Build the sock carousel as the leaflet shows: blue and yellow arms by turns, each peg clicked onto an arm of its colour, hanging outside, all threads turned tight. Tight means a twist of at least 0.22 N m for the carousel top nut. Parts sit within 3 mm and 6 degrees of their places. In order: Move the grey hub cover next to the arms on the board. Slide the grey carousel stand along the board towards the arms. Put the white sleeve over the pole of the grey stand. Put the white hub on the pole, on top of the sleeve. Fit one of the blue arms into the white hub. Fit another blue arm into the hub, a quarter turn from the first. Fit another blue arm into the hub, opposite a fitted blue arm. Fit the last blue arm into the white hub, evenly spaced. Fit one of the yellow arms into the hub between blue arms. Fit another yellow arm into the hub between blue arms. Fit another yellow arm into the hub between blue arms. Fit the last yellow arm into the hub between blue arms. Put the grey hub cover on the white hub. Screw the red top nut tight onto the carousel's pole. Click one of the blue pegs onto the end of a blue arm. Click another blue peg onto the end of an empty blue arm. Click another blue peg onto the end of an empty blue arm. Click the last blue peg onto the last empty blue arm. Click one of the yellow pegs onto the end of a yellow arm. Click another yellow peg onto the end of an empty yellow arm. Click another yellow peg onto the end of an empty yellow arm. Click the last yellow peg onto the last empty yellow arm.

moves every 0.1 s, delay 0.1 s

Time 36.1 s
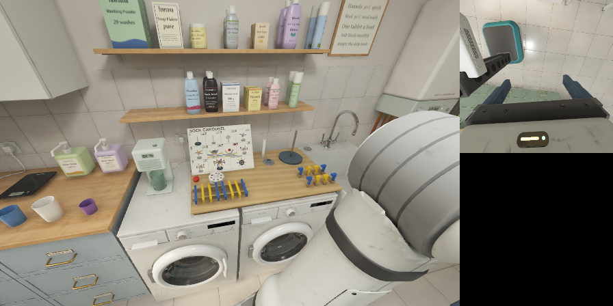C532 R629613285500600500592500539110e543524276

hold
R500497500
R500491500e500491500
R500482500e500482500
R500476500e499478500
R500475500e499479500
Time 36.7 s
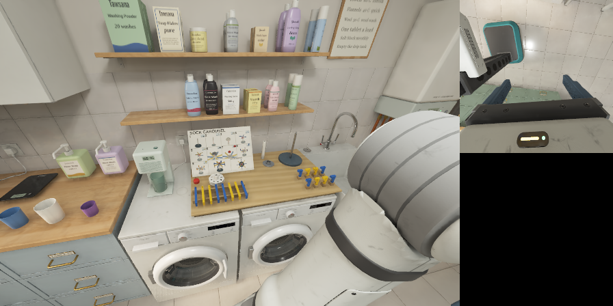C532 R629613285500600500592500539110e543525276

R500477500e499479500
R500479500e500479500
R500482500e501479500
R500489500e502483500
hold
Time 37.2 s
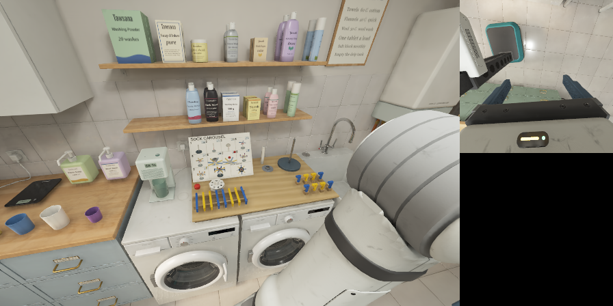C532 R629613285500600500592500539110e542525276

hold
hold
hold
hold
B500500496
B502500483
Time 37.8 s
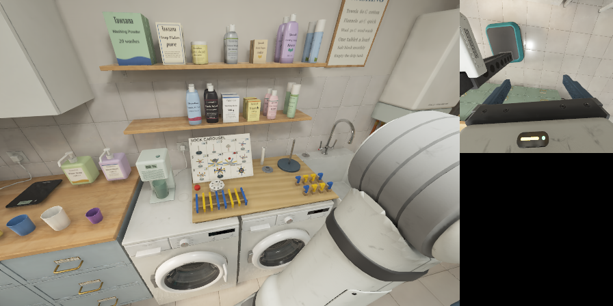C532 R629614285500600500592500539110e543524276

B505500463
B506500444
R500500500 B507501430
B507501425
R500499499 B506501427
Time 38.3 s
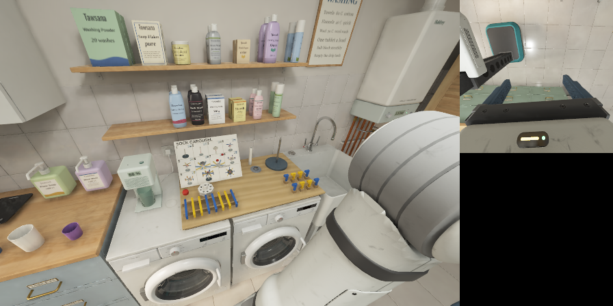C531 R629613285500600500592500539110e543524276

B504502439
B503503460
R500500499 B508503468
B519503467
R499500504 B528503460
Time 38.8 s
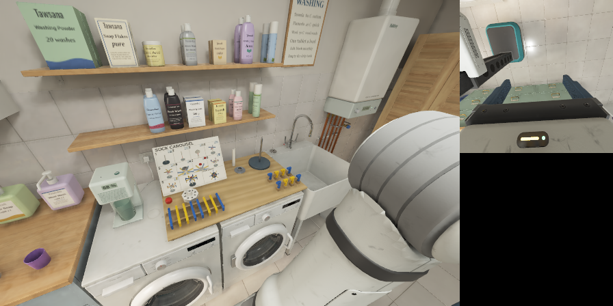C531 R629613285500600500592500539110e543524276

B528503453
B520503455
hold
B502501475
B502501484
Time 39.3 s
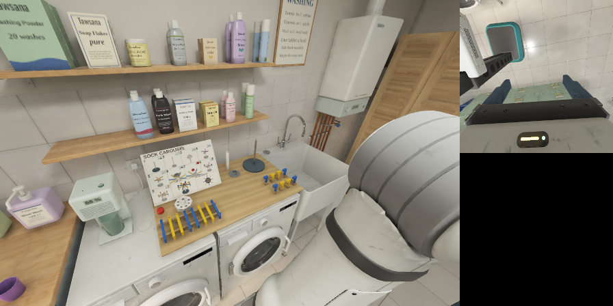C532 R629613285500600500592500539110e543524276

R500500502 B503501488
B504501489
B505502489
B506502488
B506502486
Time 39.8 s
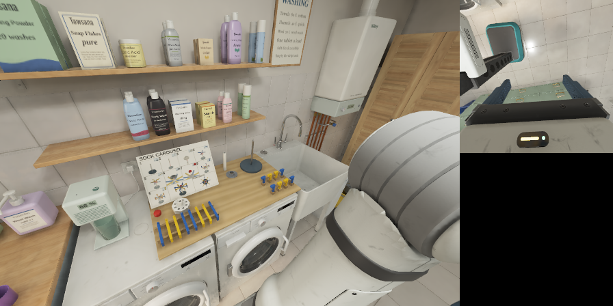C531 R629613285500600500592500539110e543524276

B507502484
B508502484
B509502482
B509503481
B510503479
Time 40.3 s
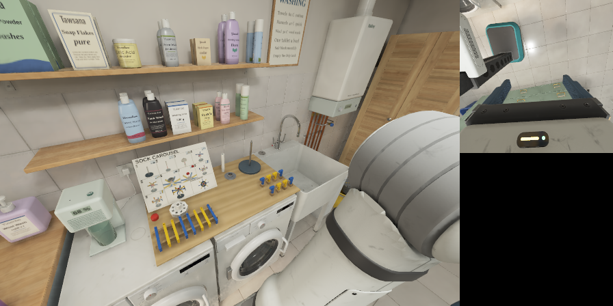C531 R629613285500600500592500539110e543524275

B510503478
B510503477
B510503477
B511503476
B511503476
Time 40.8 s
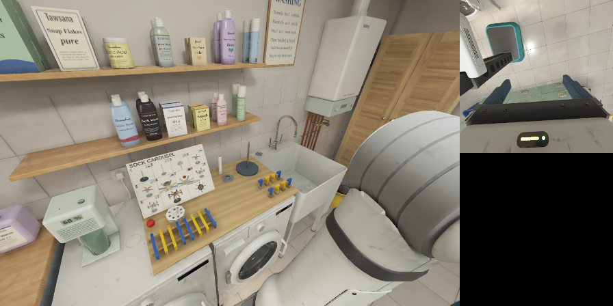C532 R629613285500600500592500539110e543524275

B510503476
B510503476
B510503476
B509504476
B508504477
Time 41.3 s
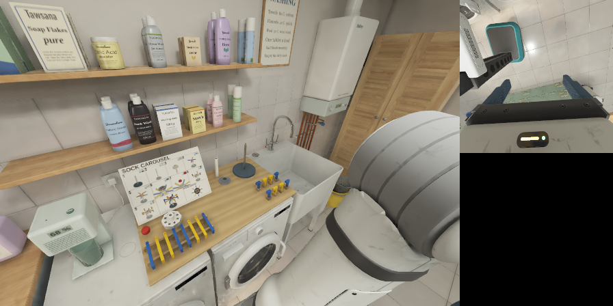C532 R629613285500600500592500539110e543524275

B508504478
B508504479
B507504480
B505504481
B504504482
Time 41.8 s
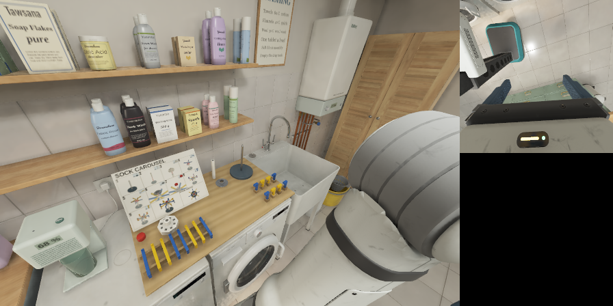C532 R629613285500600500592500539110e543524275

B504504485
B503505487
B501505488
hold
hold
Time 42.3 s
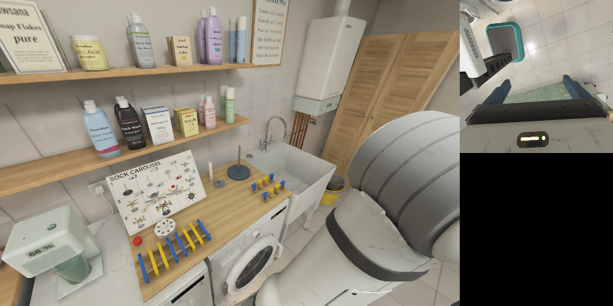C532 R629613285500600500592500539110e543524276

B500505494
B501505494
R499500501 B502505493
B503505491
B503505490
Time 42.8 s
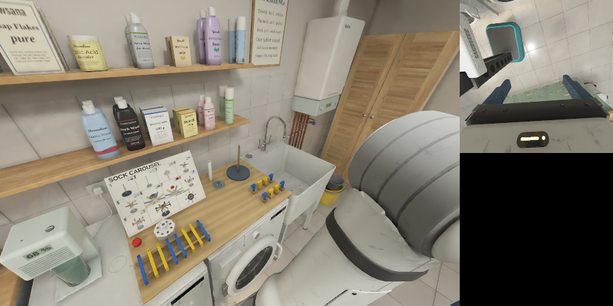C532 R629613285500600500592500539110e543524276

B503505488
B504506488
B504506487
B504506486
B503506486
